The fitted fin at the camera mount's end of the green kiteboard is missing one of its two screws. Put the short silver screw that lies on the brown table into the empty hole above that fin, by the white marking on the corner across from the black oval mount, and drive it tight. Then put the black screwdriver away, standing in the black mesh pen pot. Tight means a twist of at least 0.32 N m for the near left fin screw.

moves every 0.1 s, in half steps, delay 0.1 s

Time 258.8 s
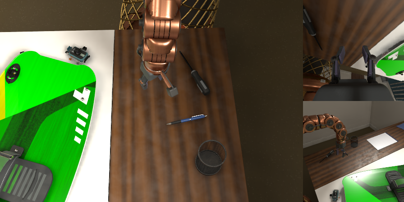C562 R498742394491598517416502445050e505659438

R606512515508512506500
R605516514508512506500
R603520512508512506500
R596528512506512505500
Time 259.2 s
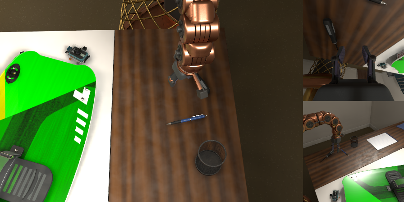C562 R521745397488596524412501453050e521664437

R577540510
R554544508502502501500
R532534504e532528501
R518524503e523516502
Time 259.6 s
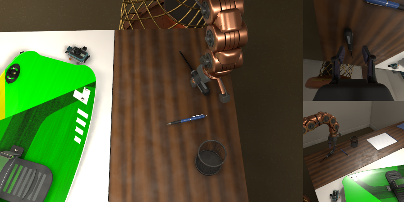C562 R537752400487595527409500458050e532674436

R508510503e510504503
R500502500
hold
hold
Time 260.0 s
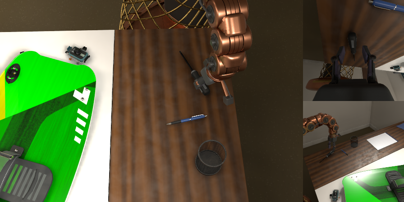C562 R539755400487595527409500458050e535677436

R500510500500500500492
R500524503
R501538506
R500540507500498500500
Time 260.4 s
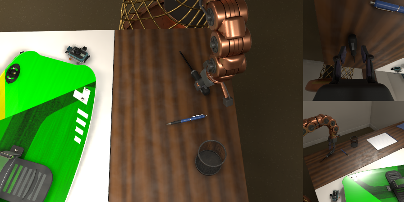C562 R540759400487595527409500458042e535678436

R498538506
R497532508498498499500
R497524508
R498514506
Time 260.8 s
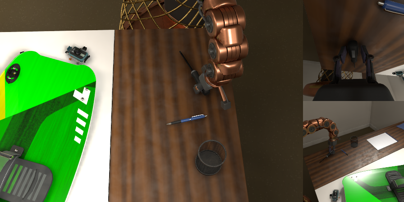C562 R539767402487595527410500457042e535682436

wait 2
R500502500500500500490
R500502500500500500490
R500502500500500500490
hold
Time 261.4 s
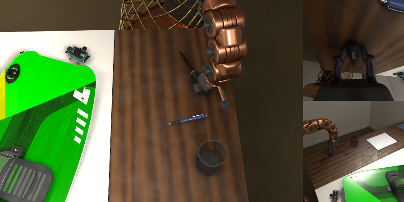C562 R539767402487595527410500457042e535682436

hold
R500504500500500500460
hold
hold
